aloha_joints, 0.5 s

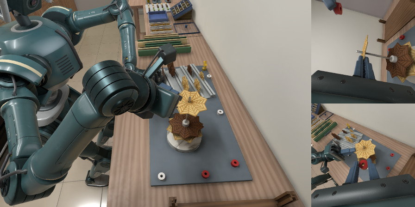R joints 74 63 -29 88 -78 94 -24, 508 -347 330, 46 56 -70, 77 -63 0, 24. L joints 105 -7 -118 88 -7 -51 37, 541 -228 226, 75 -66 0, -1 0 -100, 3. Torso joints 337. Base. Camera 472 -644 635, 0 68 -73, 100 -4 -4
[1.838, -0.122, -2.066, 1.531, -0.114, -0.897, 0.653, 0.03, 1.283, 1.096, -0.512, 1.528, -1.369, 1.646, -0.427, 0.22, 0.337, 0.000, 0.000, 0.000]

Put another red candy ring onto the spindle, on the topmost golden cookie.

[1.613, -0.148, -2.115, 1.429, -0.313, -0.936, 0.687, 0.06, 1.283, 1.096, -0.512, 1.528, -1.369, 1.646, -0.427, 0.18, 0.337, 0.000, 0.000, 0.000]
